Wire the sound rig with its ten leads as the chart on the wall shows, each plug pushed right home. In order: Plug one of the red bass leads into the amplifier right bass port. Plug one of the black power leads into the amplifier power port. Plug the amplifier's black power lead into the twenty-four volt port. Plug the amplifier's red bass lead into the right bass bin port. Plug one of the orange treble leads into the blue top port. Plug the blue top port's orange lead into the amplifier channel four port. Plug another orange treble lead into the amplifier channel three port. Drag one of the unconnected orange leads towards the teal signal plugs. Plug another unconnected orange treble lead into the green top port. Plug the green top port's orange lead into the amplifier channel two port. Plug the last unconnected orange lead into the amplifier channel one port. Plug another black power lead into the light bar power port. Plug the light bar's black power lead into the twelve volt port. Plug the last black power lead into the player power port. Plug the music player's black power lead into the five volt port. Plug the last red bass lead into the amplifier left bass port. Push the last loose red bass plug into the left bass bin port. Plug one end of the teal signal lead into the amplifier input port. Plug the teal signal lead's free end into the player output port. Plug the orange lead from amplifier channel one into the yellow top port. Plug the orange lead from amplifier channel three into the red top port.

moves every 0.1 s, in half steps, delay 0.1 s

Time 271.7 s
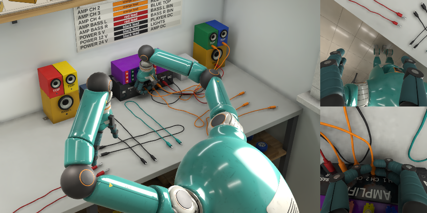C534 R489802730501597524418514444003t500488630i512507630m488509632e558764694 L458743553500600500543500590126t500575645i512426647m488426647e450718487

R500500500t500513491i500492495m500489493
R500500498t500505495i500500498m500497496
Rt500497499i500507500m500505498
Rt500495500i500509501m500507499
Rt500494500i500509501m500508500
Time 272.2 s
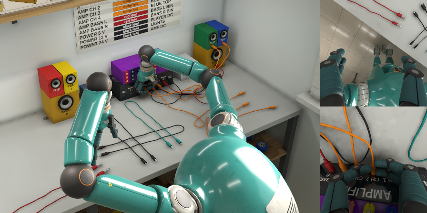C534 R489802730500597524418514444007t500487629i512510630m488511630e559763694 L458743553500600500543500590126t500575645i512426647m488426647e450718487

Rt500495500i500505501m500504501
Rt500498500i500502500
hold
Rt500501500
R502488498
R505468493
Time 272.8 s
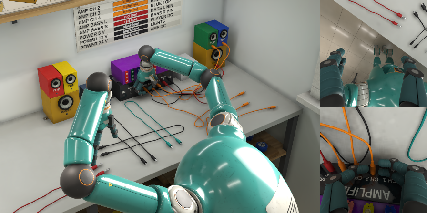C534 R489802729500597524418514444018t500482630i512517631m488517631e559763694 L458743553500600500543500590126t500575645i512426647m488426647e450718487

R514450481498500500500
R525442464495500503500
R534444452493500508500t500499500m500501500
R541450444492500508500
R541458444490500508500i500501500
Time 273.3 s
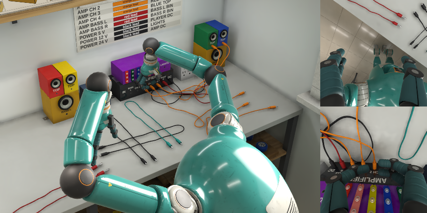C534 R494790722497598521418510444017t500482629i512517631m488517631e564758694 L458743553500600500543500590126t500575645i512426647m488426647e450718487

R534466450490500508500
R524476462493500506500
R515486476495500503500
R508492488
hold
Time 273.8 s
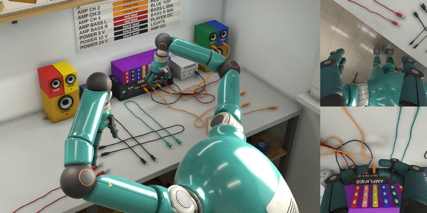C534 R502781710490598515418500443019t500481629i512518631m488518631e577750691 L458743553500600500543500590126t500575645i512426647m488426647e450718487

hold
hold
B496500496
B484502484
B468504469
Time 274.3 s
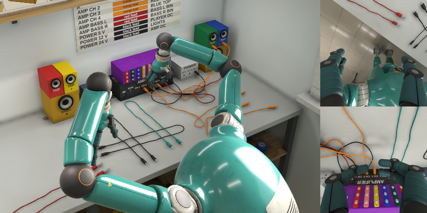C534 R506781710491599514417500445019t500481629i512518631m488518631e582750690 L459743555501600500545500589126t500575645i512426647m488426647e451718488

B455506458
B450507454
B454507457
B466505467
B482503482
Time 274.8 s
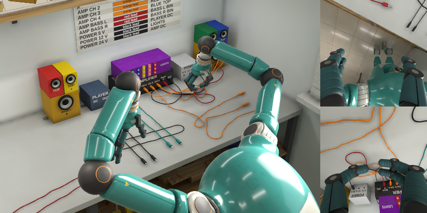C534 R552780702492598516409500458019t500481629i512518631m488518631e622750671 L482742554500600500558500581126t500575645i512426647m488426647e462718491

hold
hold
hold
hold
hold
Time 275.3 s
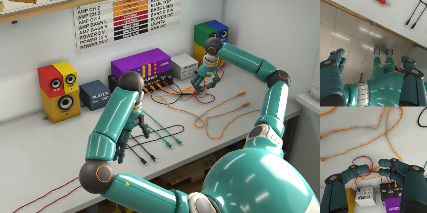C534 R553781702493599516409500459019t500481629i512518631m488518631e624750670 L482743555500600500559500581126t500575645i512426647m488426647e462718492

hold
hold
R519504504500516500500
R542506507500534500500
R563508509500550500500
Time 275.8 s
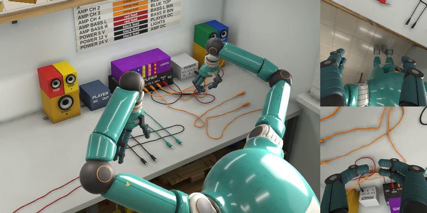C534 R556781702495598516406500467019t500481629i512518631m488518631e625749669 L482743555500600500559500581126t500575645i512426647m488426647e462718491

R574512510498560500500
R577514514498566500500
R579512514500566500500
R579512514500566500500
R579512514500564500500
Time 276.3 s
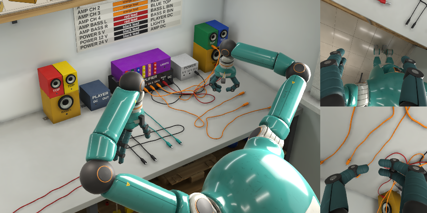C534 R579785706506598516405500530019t500481629i512518631m488518631e638731654 L482743555500600500559500581126t500575645i512426647m488426647e462718491

R579514515500564500500
R579514515498564500500
R568510514498556500500
R554508511500544500500
R536506506502530500500
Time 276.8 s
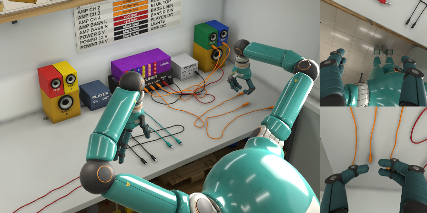C534 R598788709512599511431500573019t500481629i512518631m488518631e641725648 L482743555500600500559500581126t500575645i512426647m488426647e462718491

R521504504500518500500
R511502502500508500500
hold
hold
hold
hold
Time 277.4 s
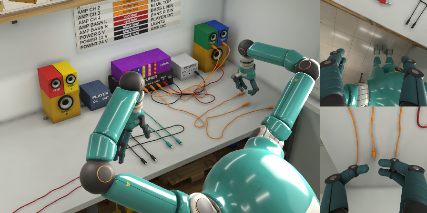C534 R602788710514599510441500580019t500481629i512518631m488518631e642724646 L482743555500600500559500581126t500575645i512426647m488426647e462718491

R498528500500498500500
R498556502500496500500
R501568504500494500500
R501566504500494500500
R500556500
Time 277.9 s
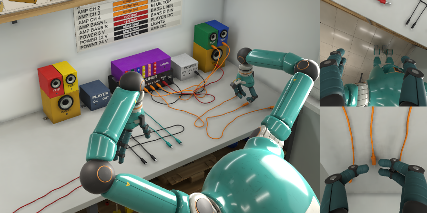C534 R602800711513598511438500578019t500481629i512518631m488518631e642725648 L482743555500600500559500581126t500575645i512426647m488426647e462718491

R500542500
R500526500
R500514500
R502506500
hold
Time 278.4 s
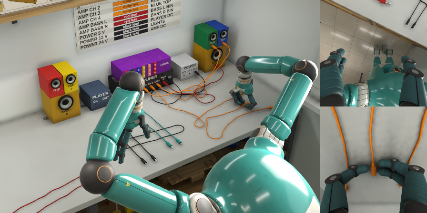C534 R602808711513598511437500578019t500481629i512517630m488518631e641727650 L482743555500600500559500581126t500575645i512426647m488426647e462718491

hold
Rt500505500i500496501m500494499
R502504502
R502502502t500505500
Rt500504500i500496501m500495500
Rm500495500
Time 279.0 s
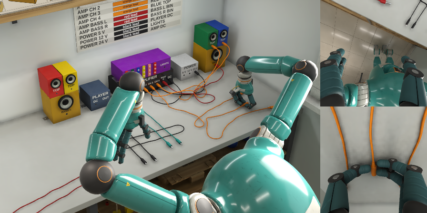C534 R602808711513599511437500578010t500486629i512514629m488512630e641727650 L482743555500600500559500581126t500575645i512426647m488426647e462718491

Rt500498500i500496501m500501500
Ri500496501m500501500
R502502500i500496501
Ri500496501
Ri500496501
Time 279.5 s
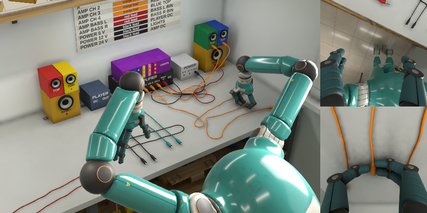C534 R602808711513599511437500578008t500485630i512509630m488512631e641727650 L482743555500600500559500581126t500575645i512426647m488426647e462718491

Ri500496501
Rt500504499i500499500m500498499
Rt500509495i500496497m500494496
Rt500514492i500492495m500490494
Rt500513492i500491494m500489494
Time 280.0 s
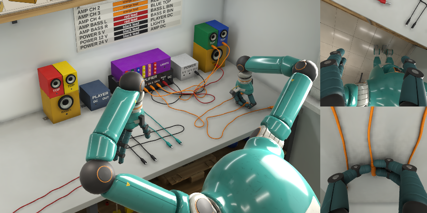C534 R602808711513599511437500578004t500488628i512508629m488511630e641727650 L482743555500600500559500581126t500575645i512426647m488426647e462718491

R502500500t500512493i500490495
hold
Ri500491495m500490495
Rt500509495i500493496m500492496
hold
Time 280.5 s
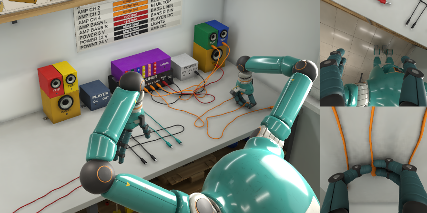C534 R602808711513599511437500578004t500488629i512507630m488511630e641727650 L482743555500600500559500581126t500575645i512426647m488426647e462718491

hold
R500474500
R498444498500498500500
R489420496500490500500
R476410491500478500500
R455422483500460498500
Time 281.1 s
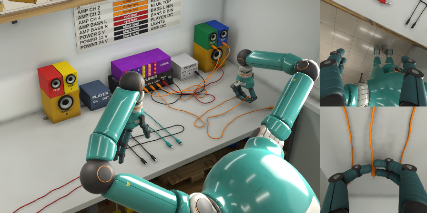C534 R601797711513599511435500576004t500488629i512507630m488510630e642725648 L482743555500600500559500581126t500575645i512426647m488426647e462718491

R438446477500444498500
R438466479500444500500t500511494i500491496m500490496
R449476482500454500500t500509494i500492496m500492496
R464486487500468500500m500491496
R480492492500482500500t500510494
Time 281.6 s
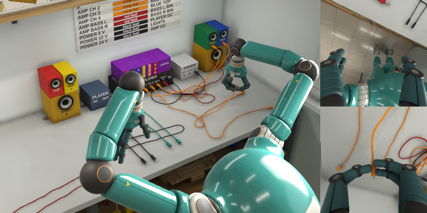C534 R587783706507598516409500541003t500488629i512507630m488510631e641726649 L482743555500600500559500581126t500575645i512426647m488426647e462718492

R491496498500492500500
hold
hold
hold
B502499504
B508496516
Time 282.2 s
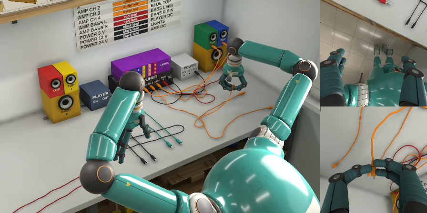C534 R584782705506598516406500533003t500488629i512507631m488510631e641727650 L482743555500600500559500581126t500575645i512426647m488426647e462718491

B516491533
B523488549
B528485560
R498502500 B531484565
B531484565
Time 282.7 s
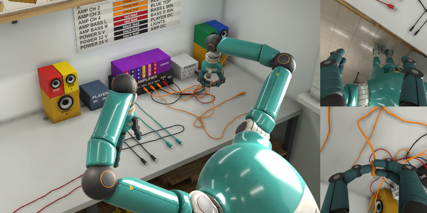C534 R556782713504598517402500520003t500488629i512507631m488510631e619727666 L475743551500600500547500588126t500575645i512426647m488426647e464718485

B529485560
B524488551
B517491537
B509495520
hold
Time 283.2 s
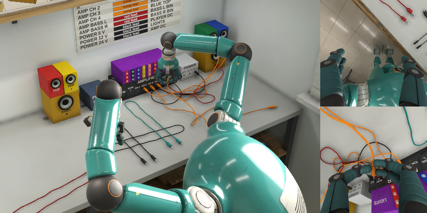C534 R511783718501598517400501499003t500488629i512507631m488510631e583727685 L466743542500600500528500596126t500575645i512426647m488426647e469718475

hold
hold
hold
hold
hold
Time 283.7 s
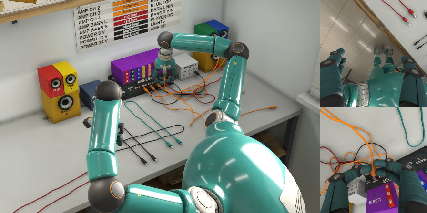C534 R510782717500598517400500498003t500488629i512507631m488510631e582727686 L466743541500600500527500596126t500575645i512426647m488426647e469718475

hold
R483506487501482496500
R465512473500462492500
R449520462503448487500
R439526462505440485500
